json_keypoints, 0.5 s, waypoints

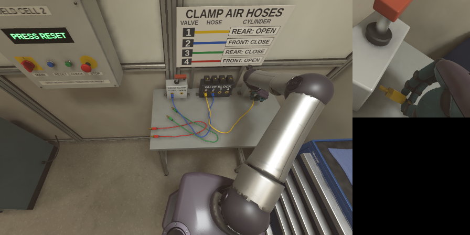R 699 -147 56, 9 3 -100, 26 -97 0, 5, tips 15 34 124, 25 57 126, 7 52 125, -10 43 56, -22 41 51. Base. Camera 10 171 762, 52 13 -84, 25 -97 0
{"arm": {"points": [688.2, -149.6, 175.5, 695.3, -134.5, 56.0, 701.8, -158.6, 56.0], "thumb": [14.8, 34.2, 124.3], "index": [24.6, 56.5, 125.5], "middle": [6.9, 51.8, 124.8], "ring": [-9.9, 42.8, 55.7], "little": [-21.8, 41.5, 51.1]}, "base": [0.0, 0.0, 0.000]}

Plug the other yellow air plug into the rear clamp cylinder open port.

{"arm": {"points": [704.1, -144.3, 176.6, 711.3, -131.6, 57.1, 716.6, -151.0, 57.0], "thumb": [16.5, 53.0, 117.4], "index": [22.2, 47.1, 121.7], "middle": [5.5, 45.3, 120.8], "ring": [-9.9, 42.7, 55.6], "little": [-21.4, 41.3, 51.5]}, "base": [0.1, 0.0, 0.000]}
